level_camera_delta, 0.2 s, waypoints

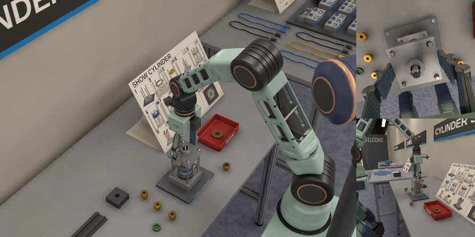R 14 1137 1084, 1 100 1, 57 -1 82, 83. Camera 1289, -1 67 74, 100 1 0

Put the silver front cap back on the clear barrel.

R500506500500500500492
